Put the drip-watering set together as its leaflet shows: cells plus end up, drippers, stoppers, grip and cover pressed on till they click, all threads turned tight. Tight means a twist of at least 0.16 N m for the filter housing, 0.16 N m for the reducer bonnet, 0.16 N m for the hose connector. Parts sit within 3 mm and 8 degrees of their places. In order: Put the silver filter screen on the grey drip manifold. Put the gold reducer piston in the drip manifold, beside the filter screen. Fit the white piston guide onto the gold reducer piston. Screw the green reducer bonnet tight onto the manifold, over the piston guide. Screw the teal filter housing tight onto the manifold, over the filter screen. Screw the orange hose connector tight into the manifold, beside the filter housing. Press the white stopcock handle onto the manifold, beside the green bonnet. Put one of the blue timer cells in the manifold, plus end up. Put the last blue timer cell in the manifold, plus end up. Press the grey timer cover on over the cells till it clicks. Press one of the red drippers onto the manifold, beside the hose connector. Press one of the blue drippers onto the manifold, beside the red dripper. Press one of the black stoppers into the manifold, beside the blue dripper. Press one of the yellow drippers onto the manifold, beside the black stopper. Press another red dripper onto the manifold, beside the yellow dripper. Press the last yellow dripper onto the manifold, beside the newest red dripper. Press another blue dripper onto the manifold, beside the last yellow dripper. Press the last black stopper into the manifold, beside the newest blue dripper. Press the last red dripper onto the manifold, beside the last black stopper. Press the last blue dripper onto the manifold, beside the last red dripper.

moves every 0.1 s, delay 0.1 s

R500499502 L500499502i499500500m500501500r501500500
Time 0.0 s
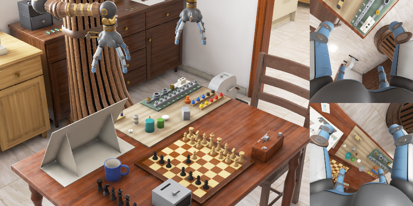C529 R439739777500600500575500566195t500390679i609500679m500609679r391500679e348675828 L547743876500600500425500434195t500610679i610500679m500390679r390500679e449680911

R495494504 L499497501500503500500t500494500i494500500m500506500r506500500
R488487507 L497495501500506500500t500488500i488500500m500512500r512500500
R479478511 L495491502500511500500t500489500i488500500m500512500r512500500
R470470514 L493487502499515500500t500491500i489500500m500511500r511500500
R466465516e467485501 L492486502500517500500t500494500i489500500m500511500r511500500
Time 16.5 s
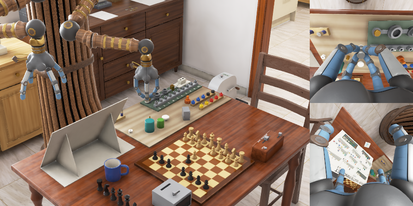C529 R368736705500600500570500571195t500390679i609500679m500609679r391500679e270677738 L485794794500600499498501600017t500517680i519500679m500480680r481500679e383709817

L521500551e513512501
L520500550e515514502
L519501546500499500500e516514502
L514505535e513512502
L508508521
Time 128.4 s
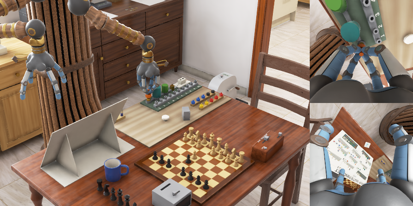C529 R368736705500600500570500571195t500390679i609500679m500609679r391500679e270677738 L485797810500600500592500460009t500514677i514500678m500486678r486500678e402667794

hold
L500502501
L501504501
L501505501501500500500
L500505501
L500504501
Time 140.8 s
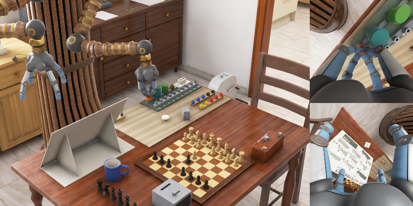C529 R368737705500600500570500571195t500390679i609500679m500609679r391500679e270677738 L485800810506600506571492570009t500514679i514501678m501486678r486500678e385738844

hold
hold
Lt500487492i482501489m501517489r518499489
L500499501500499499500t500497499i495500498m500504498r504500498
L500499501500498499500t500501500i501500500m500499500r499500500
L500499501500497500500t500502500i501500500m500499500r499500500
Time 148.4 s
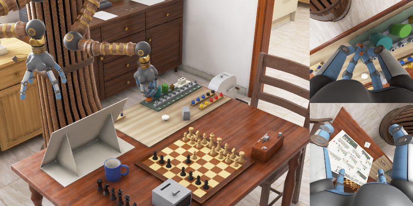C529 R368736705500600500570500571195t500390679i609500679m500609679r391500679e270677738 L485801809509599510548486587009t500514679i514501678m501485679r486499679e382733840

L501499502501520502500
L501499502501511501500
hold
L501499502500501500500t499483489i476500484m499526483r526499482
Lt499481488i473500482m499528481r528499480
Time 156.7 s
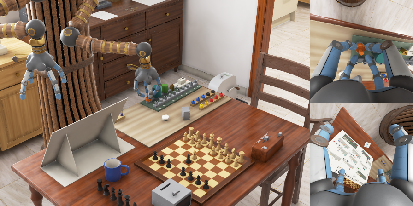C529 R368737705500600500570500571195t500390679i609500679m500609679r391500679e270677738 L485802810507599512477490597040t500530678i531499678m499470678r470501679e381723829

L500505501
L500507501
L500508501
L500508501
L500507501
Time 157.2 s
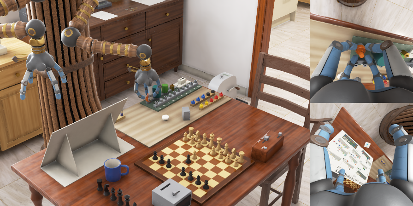C529 R368736705500600500570500571195t500390679i609500679m500609679r391500679e270677738 L485805810507599512476490596041t500530679i531499679m500470678r470501679e381724830

L500506501
L500504501
hold
hold
Lr500499500
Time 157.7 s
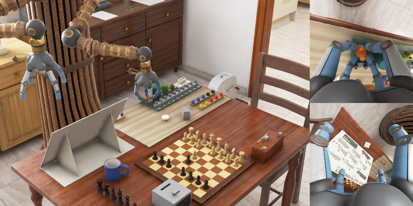C529 R368736705500600500570500571195t500390679i609500679m500609679r391500679e270677738 L485808810507599512476490596041t500530679i531499679m500470678r470501679e382725830

Lt500496500i496501500m500504500r505499500
hold
L500500501t500496500i496500500m500504500r505500500
Lt500496500i495500500m501505500r505500500
Lt500496500r505500500
Lt500501500i495500500m500505500r501500500
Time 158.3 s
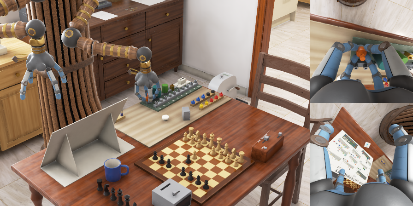C529 R368736705500600500570500571195t500390679i609500679m500609679r391500679e270677738 L485808810507599512476490596031t500525679i526500679m500474679r475500679e382725830

Lt500495497i493500496m500507496r508500496
Lt500486493i479500489m500520489r521500488
Lt500477487i468500480m500531480r533500479
Lt500476486i466500478m500533478r535500477
hold
Lm501532479
L500498501500501499500
L500498501500502499500
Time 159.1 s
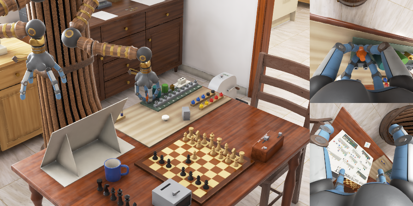C529 R368736705500600500570500571195t500390679i609500679m500609679r391500679e270677738 L485808810507599512475490596026t500523678i523499678m499477678r478500678e382725830

L500498501500502500500
L500498501500502500500
L500498501500502500500
L500498501500502500500
L500498501500503500500i468502478m502532479r534499477
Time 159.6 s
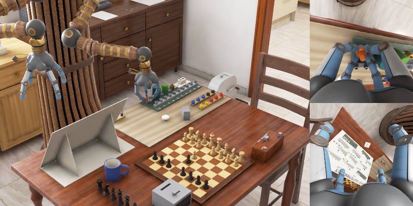C529 R368736705500600500570500571195t500390679i609500679m500609679r391500679e270677738 L485808810507599512478490597026t500523678i523499678m499477678r477500678e381725831

L500498501500503499500
L500498501500503499500
L500498501500503500500
L500498501500504500500
L500498501500504500500
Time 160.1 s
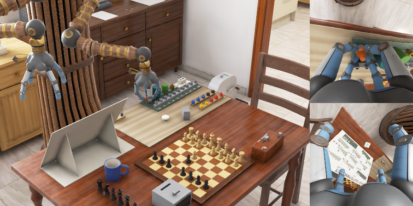C529 R368736705500600500570500571195t500390679i609500679m500609679r391500679e270677738 L485808810508599511482490598026t500523678i523500678m499477678r477500678e381726832

L500498501500505500500
L500498501500507500500
L500498501500509500500
L500498501500510500500e498503505
L500499501500498500500
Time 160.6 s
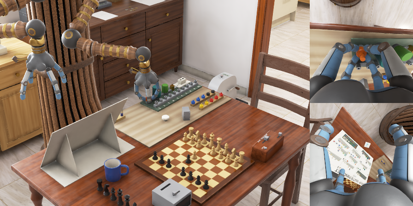C529 R368736705500600500570500571195t500390679i609500679m500609679r391500679e270677738 L485808810509599511492490599026t500523678i523499678m499477678r477501678e381728834

hold
hold
L500499501500501500500
hold
Lt500483490i475501485m501524485r526499484
L499499501500501500500t500494497i491500496m500509496r510500496
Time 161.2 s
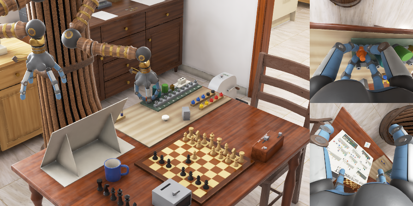C529 R368736705500600500570500571195t500390679i609500679m500609679r391500679e270677738 L485808809508599511491490599026t500523678i523500678m500477678r478500678e381727833

L499499501500502500500t500501500i501500500m500499500r499500500
L499498501500503500500t500501500i501500500m500499500r499500500
L500498502500503500500t500501500i501500500m500498500r499500500
L500496502500503500500t500502499i502500499m501498499r499500499
L500492501t500506499i505500499m501495499r494500499
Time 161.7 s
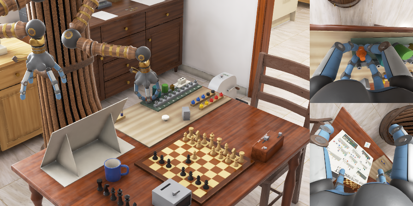C529 R368737705500600500570500571195t500390679i609500679m500609679r391500679e270677738 L485808810509599510495490599031t500525679i526500679m500474678r475500679e381728834

L500488501500501500500t500513500i512500500m501488500r486500499
L500485502t500514501i515500501m500485501r483500500
L500480502r488500501
L500477500
L503480493499500500500
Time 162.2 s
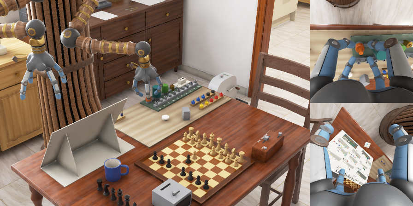C529 R368736705500600500570500571195t500390679i609500679m500609679r391500679e270677738 L485799810509599510496490599061t500541679i540500679m500460679r459500679e380726834

L509485485499500501500t500501500
L517492472498501502500
L523497461497501502500
L525499455497500502500e534489471
L525500454497500503500e535486471
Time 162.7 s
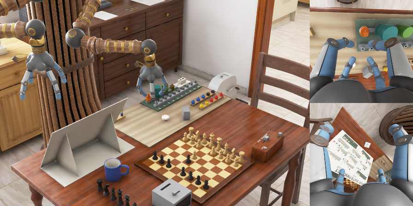C529 R368737705500600500570500571195t500390679i609500679m500609679r391500679e270677738 L493794795506600507497493600063t500542679i542500679m500459679r459500679e388723825

L525501454496501502500e536486474
L525505455496501502500e537488478
L522514459495501502500e536492483
L519523466495500502500e533497489
L512526479e524502496
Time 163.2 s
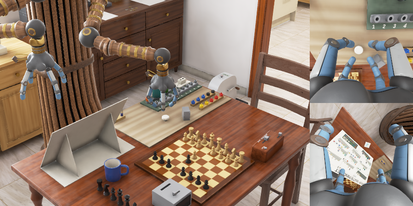C529 R368737705500600500570500571195t500390679i609500679m500609679r391500679e270677738 L506799771501600503499497600063t500542679i542500679m500459679r459500679e409717811

L505523491497500500500
L500514499
hold
hold
hold
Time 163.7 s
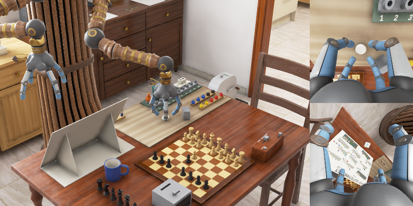C529 R368736705500600500570500571195t500390679i609500679m500609679r391500679e270677738 L508807766500600500499500600063t500542679i542500679m500459679r459500679e416718811

hold
L500505500t500497500i497500500m500502500r503500500
L500511499t500495500i495500500m500505500r505500500
L501513500r505500500
L500511501t500495500i495500500m500505500r505500500
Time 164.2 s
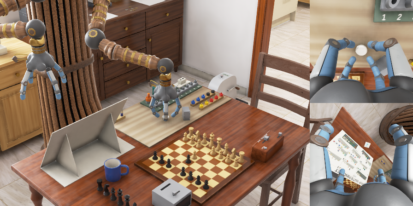C529 R368736705500600500570500571195t500390679i609500679m500609679r391500679e270677738 L508810766500600500499500600057t500538679i539500679m500461679r461500679e416719812

L500507501t500495500i495500500m500505500r505500500
L500504501t500495500i495500500m500505500r505500500
Lt500495500i495500500m500505500r506500500
Lt500495500i495500500m500505500r506500500
Lt500495500i495500500m500505500r506500500
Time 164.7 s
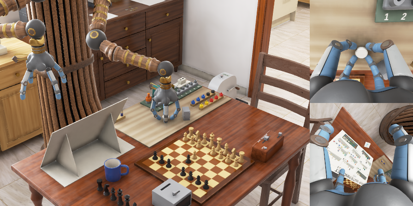C529 R368736705500600500570500571195t500390679i609500679m500609679r391500679e270677738 L508813766500600500499500600043t500531679i532500679m500468679r469500679e417721812

Lt500495500i495500500m500505500r506500500
Lt500495500i495500500m500505500r506500500
Lt500499499i498500499m500501499r502500499
Lt500491495i486500493m500514493r515500492
Lt500482489i473500484m500527484r528500483
Lt500476486i465500478m500535478r536500477
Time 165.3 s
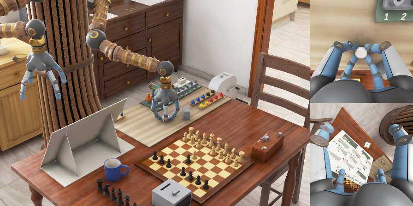C529 R368736705500600500570500571195t500390679i609500679m500609679r391500679e270677738 L508813766500600500499500600035t500527679i528500679m500472679r473500679e417721812

hold
Lr534501478
Lm498533480
L500498502
L500489502
